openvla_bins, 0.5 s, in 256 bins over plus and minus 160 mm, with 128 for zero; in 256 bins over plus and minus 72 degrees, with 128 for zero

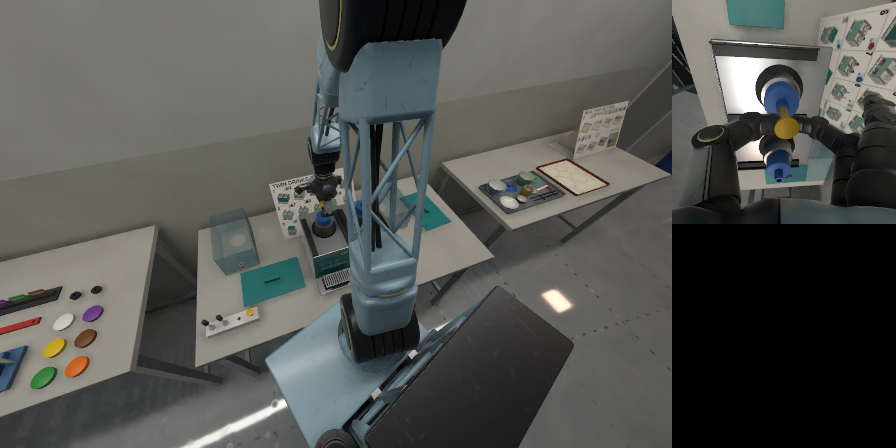R -49 -63 903, -4 56 83, -34 -79 52, 8, tips 0 -15 157, 30 108 170, 0 16 160, -30 108 170. Base. Camera 993, 0 -63 -78

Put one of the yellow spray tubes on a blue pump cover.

128 135 137 128 128 128 0 128 128 128 128 128 128 128 128 128 128 128 128 128 128 128
